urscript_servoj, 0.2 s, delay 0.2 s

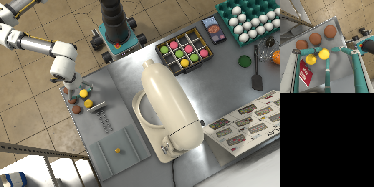R joints 119 75 -109 121 97 -91 -78, 496 -389 28, 0 0 -100, -55 84 0, 42, tips 0 -28 199, 21 12 198, -24 16 199. Torso joints 284. Base. Camera 966 -275 1189, -26 11 -96, 48 87 -3
servoj([2.0815, 1.3017, -1.9027, 2.1041, 1.6957, -1.5805, -1.3671])
rq_move(194)
set_thumb([0.000, -0.028, 0.199])
set_index([0.021, 0.012, 0.198])
set_middle([-0.024, 0.016, 0.199])
set_torso([0.284])
set_base([0.000, 0.000, 0.0000])

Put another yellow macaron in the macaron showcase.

servoj([2.1412, 1.2941, -1.9086, 2.0970, 1.7372, -1.6157, -1.3628])
rq_move(215)
set_thumb([0.000, -0.024, 0.198])
set_middle([-0.020, 0.010, 0.198])
